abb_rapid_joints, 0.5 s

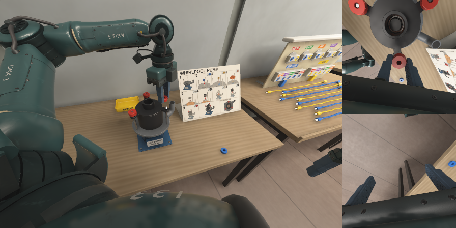R joints -27 133 25 119 -60 66 -138, 383 -279 205, 0 0 -100, 0 100 0, 110. L joints 122 54 -106 109 -69 94 141, 415 241 265, 0 1 -100, 100 -4 0, 28. Torso joints 329. Base. Head 29 41. Camera 103 40 505, 66 36 -66, 48 -88 0
T_ROB_R: MoveAbsJ [-27.2,132.6,25.1,119.2,-59.8,65.6,-138.0], vmax, fine, tool0;
T_ROB_R: g_MoveTo 110.0;
T_ROB_L: MoveAbsJ [122.3,53.8,-106.2,108.9,-69.3,94.1,140.9], vmax, fine, tool0;
T_ROB_L: g_MoveTo 28.2;
Set_torso [329.3];
Set_base [0.0,0.0,0.0];
Set_head [28.6,41.3];

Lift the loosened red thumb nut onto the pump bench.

T_ROB_R: MoveAbsJ [-27.3,132.6,25.0,119.2,-59.8,65.5,-138.0], vmax, fine, tool0;
T_ROB_L: MoveAbsJ [123.4,69.8,-106.6,103.5,-76.1,102.1,81.4], vmax, fine, tool0;
T_ROB_L: g_MoveTo 16.3;
Set_base [-0.1,-0.1,0.0];
